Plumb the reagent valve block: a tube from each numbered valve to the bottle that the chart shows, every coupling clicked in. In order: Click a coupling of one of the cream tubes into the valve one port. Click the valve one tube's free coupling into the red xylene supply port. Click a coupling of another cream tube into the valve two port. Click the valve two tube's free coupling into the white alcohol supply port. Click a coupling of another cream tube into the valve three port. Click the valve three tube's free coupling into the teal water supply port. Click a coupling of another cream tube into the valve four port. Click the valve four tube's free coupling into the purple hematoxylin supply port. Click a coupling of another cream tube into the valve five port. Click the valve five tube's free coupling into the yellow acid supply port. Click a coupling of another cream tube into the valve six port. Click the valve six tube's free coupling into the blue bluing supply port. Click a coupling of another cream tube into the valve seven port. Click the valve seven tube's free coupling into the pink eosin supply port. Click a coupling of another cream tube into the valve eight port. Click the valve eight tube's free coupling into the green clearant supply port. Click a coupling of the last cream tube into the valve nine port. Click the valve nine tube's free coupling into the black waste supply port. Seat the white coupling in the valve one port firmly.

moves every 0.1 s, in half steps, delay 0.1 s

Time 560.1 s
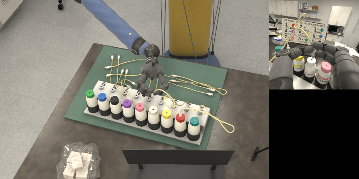C550 R492831510498503400400493502000t500487659i515504659m485513661e406791659

R497512464e529560496
R502506480e520536496
hold
R503500503500500500500t500513492i500493495
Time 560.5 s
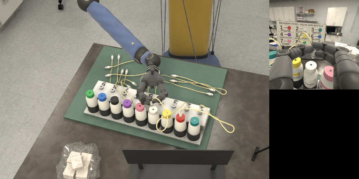C550 R491834503495498400400499505000t500487659i515504659m485513661e411803658

Rt500509494i500495497m500489495
Rt500507496i500497499m500492497
hold
Ri500497498
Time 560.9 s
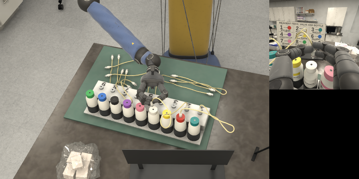C550 R491834503495498400400499505000t500487659i515504659m485513661e411803658

Rm500491496
hold
hold
hold
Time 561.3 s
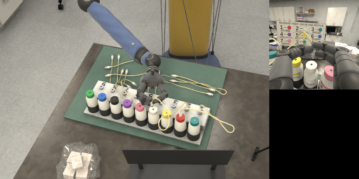C550 R491834503495498400400499505000t500487659i515505660m485513662e411803658

R504504505e503516503
R507512510e504530509
R507516512e505534511
R507514510499500498500e506530508
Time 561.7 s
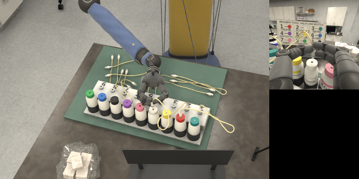C550 R491837504495498400400499505000t500487659i515505660m485513662e412806659

R505512507e506522504
R503508501
R503506497
R502506495
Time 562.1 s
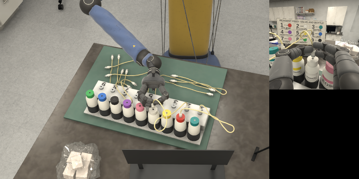C550 R492840504495498400400500505000t500487659i515505660m485513662e413810660

R502508499
R503512501t500508495
R503516501504500500500t500510495i500495497m500489495
R502522499509500500500t500511494i500493496m500488494e500516509
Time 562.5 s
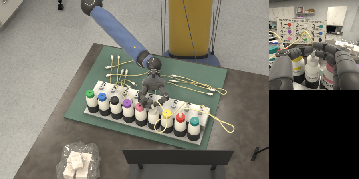C550 R492841504495498400400500505000t500487659i515505660m485513662e414811660

R500526500507500501500t500512492i500492495m500487493e503526512
R501528502t500513492m500486493e507530510
Rt500515491i500491494m500485492e505522507
R501518502
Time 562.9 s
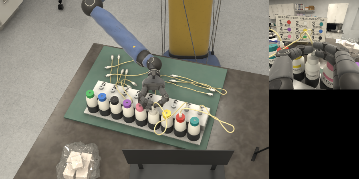C550 R492843503495502400400500505000t500487659i515505660m485513661e414814662

R501510502
R502500504498500501500
R502500504
hold
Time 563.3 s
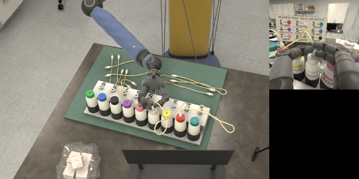C550 R492843503495502400400500505000t500487659i515505660m485513661e413815662

R502500504
hold
hold
hold
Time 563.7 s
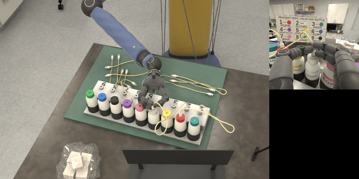C550 R492843503495501400400500505000t500487659i515505660m485513661e413815662

R501498502t500514491m500486492
Rt500507494i500499497m500492495
Rt500496498i500510500m500503498
Rt500490500i500516501m500508499
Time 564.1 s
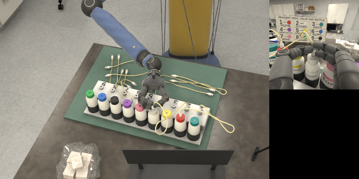C550 R492843503495501400400500505000t500487659i515505659m485513661e413815662

R502498504t500490500i500516501m500509499
Rt500491501i500510501m500507500
Rt500497500i500504500
Rt500501500
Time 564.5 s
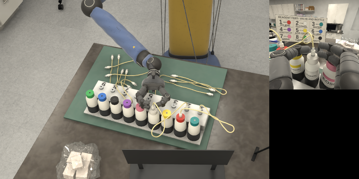C550 R492843503495501400400500505023t500476659i515522660m485521660e413815662

hold
Rt500501500
Rm500499500
hold
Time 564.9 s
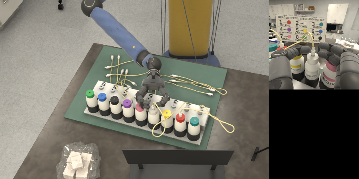C550 R492843503495501400400500505022t500477658i515522660m485522660e413815662

R503496507
R504492524
R504490544e481498517
R505486561e475494522
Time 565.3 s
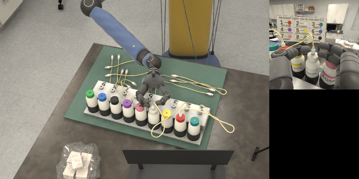C550 R492842507495501400400500505022t500477658i515522660m485521660e412815664

R505480572500500509500e469490524
R509478581505500531500e464474522
R511474580512498554500e457452521
R512478567518494571500e458436514
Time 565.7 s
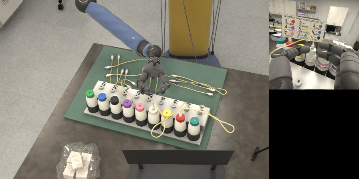C550 R493839523495504400401484504022t500477658i515522660m485521660e405812669

R511482550522490580500e461426510
R510486539523486584500e463420510
R511486535525484583500e467424510
R508488534524482581500e473426507
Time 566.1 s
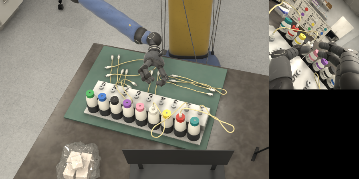C550 R495836534497516401428431490022t500477658i515522660m485521660e397796671

R510488533524478581500e475426509
R510490533524474581500e483434505
R512490532524472581500e489440500
R511492530524470579500e495440493
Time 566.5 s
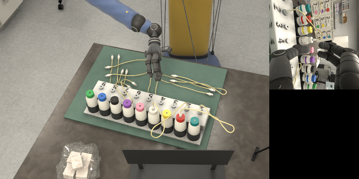C550 R496835541499531405485406470022t500477658i515522660m485521660e392780671

R511492530525468577500e504438485
R514494531525464577500e511438480
R514494531525462577500e518434472
R513494529524460575500e525430472
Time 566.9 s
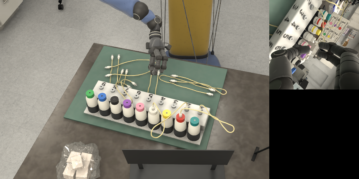C550 R498834548501545411548421461022t500477658i515522660m485521660e393767669

R513494529523458573500e528426468
R515496530522456571500e530430474
R515496529524454570500e534434472
R515498529523450568500e533436475
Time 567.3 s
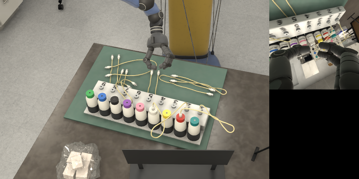C550 R501834555501560420594472480022t500477658i515522660m485521660e400748662

R516498528522448567500e531440480
R516500528522446565500e532446479
R515502529523444562500e533448481
R516502528522440560500e532450484
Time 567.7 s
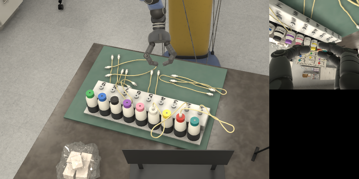C550 R503835561500570429597516516022t500477658i515522660m485521660e405739659

R516502526523438558500
R516502526522438556500
R516504526523436553500
R517508525522432550500e531464486
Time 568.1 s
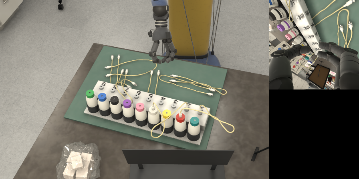C550 R506837568498582442558548566022t500477658i515522660m485521660e414726654

R515508524523430547500
R514506522522430545500
R514508522522428541500
R516510521523426538500e528476488
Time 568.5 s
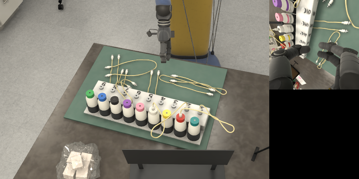C550 R508839572497588453504547588022t500477658i515522660m485521660e419720652

R513510520521426534500e531476486
R514512518521424532500e529480487
R512514519522420530500
R512514519520420526500
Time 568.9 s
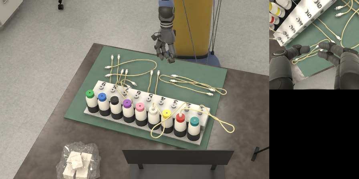C550 R510843576496594467444525579022t500477658i515522660m485521660e426714649

R512514517519418524500
R512516517517414523500e529486487
R511516515513414520500e528484490
R511518515512412519500e524490490
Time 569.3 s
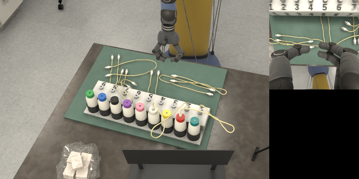C550 R512848580496598479402501522022t500477658i515522660m485521660e435710646

R510518513510410518500e522492490
R509520511507410517500e520494491
R508522514505412515500e511508491
R510526513502414514500e495530489
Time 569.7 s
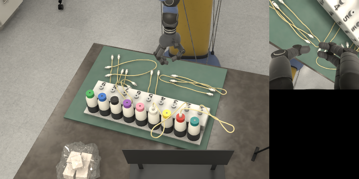C550 R514852582496598483408490462022t500477658i515522660m485521660e439708645

R507530512502420514500e499528487
R506532508503430512500e510518487
R507534506502446510500e514514487
R507538506501466506500e511520486
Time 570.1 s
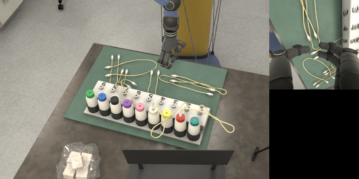C550 R515860584496598483448484416022t500477658i515522660m485521660e441712642

R506532504499484503500e506520489
R501516502
R501502502
hold
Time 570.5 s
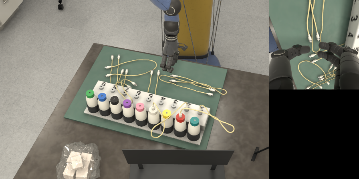C550 R515865584496598482455483413022t500477658i515522660m485521660e442714640

hold
R519506498502500499500t500498500i500502500m500502500
R533518496504502498500
R541530495504504498500i500501500
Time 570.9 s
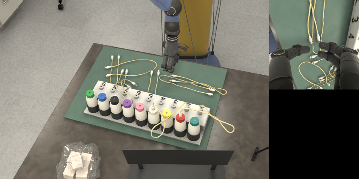C550 R518866584497599484454484412024t500476659i515523660m485522660e443715640

R539536494504504498500
R527540497
R515538500502500499500
R508532503
